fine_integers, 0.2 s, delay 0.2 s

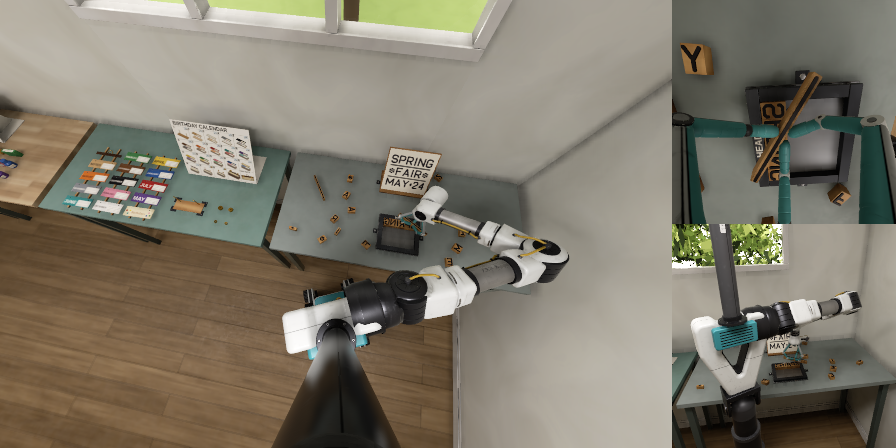R 335 -486 51, -2 3 -100, -55 84 3, 13, tips 0 -14 167, 11 7 167, -10 7 166. Base. Camera 30 -26 1123, 35 -8 -93, -24 -97 -1
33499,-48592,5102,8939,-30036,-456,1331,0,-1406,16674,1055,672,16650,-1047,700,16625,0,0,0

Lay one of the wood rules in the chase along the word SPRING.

32525,-42720,3141,16356,-26682,-628,0,0,-1050,16435,742,471,16449,-874,462,16426,3,-5,0
